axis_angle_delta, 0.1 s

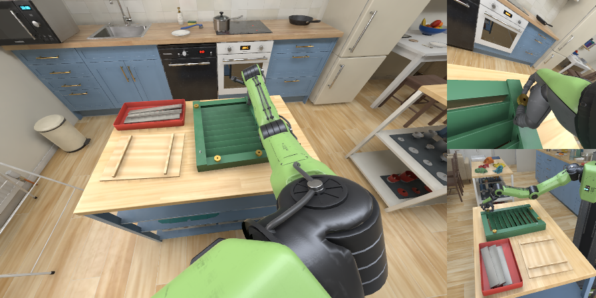R 605 -575 52, 0 0 -100, 43 -90 0, 14, tips 16 27 106, 19 68 108, 6 45 70, -10 41 62. Base. Head -35 52. Camera 112 -43 540, 51 -35 -79, -57 -82 0

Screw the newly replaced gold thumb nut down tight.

position: 0.0 0.0 0.0; rotation: 0.90 -0.22 0.38 0.1; gripper: 1.1; thumb: -1.2 0.2 0.0; index: 1.1 -0.4 0.0; middle: 0.0 0.0 -0.1; ring: 0.0 0.0 -0.1
base: 0.0 0.0 0.0
head: 0.1 0.0
